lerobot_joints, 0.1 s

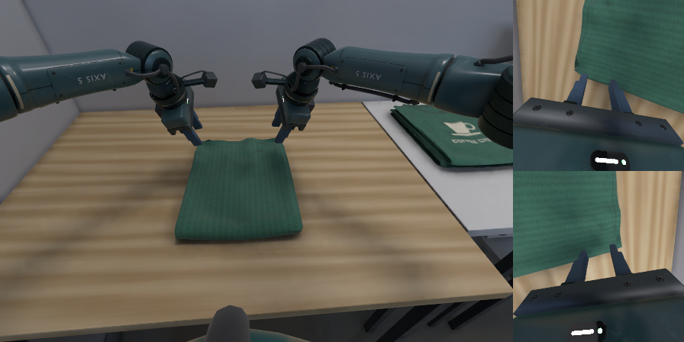R joints 96 24 -101 67 -86 62 -51, 644 -110 113, 33 21 -92, 94 3 34, 40. L joints 99 20 -107 63 -79 59 -51, 650 93 114, 32 -22 -92, -94 1 -33, 40. Torso joints 348. Base. Head -5 42. Camera 114 -7 463, 74 -7 -67, -9 -100 0
{"right_j1.pos": 96.0, "right_j2.pos": 24.4, "right_j3.pos": -100.5, "right_j4.pos": 67.3, "right_j5.pos": -85.9, "right_j6.pos": 61.8, "right_j7.pos": -50.5, "right_grip.pos": 37, "left_j1.pos": 98.9, "left_j2.pos": 20.3, "left_j3.pos": -106.6, "left_j4.pos": 63.3, "left_j5.pos": -79.3, "left_j6.pos": 59.1, "left_j7.pos": -50.7, "left_grip.pos": 36, "t1.pos": 348.4, "forward.pos": 0.0, "left.pos": 0.0, "turn_left.pos": 0.0, "pan.pos": -5.1, "tilt.pos": 42.0}

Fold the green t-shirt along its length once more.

{"right_j1.pos": 96.0, "right_j2.pos": 24.5, "right_j3.pos": -100.6, "right_j4.pos": 67.4, "right_j5.pos": -85.9, "right_j6.pos": 61.8, "right_j7.pos": -50.5, "right_grip.pos": 37, "left_j1.pos": 98.9, "left_j2.pos": 20.4, "left_j3.pos": -106.6, "left_j4.pos": 63.7, "left_j5.pos": -79.5, "left_j6.pos": 59.0, "left_j7.pos": -50.5, "left_grip.pos": 36, "t1.pos": 348.4, "forward.pos": -54.5, "left.pos": -0.6, "turn_left.pos": 0.1, "pan.pos": -5.1, "tilt.pos": 42.0}
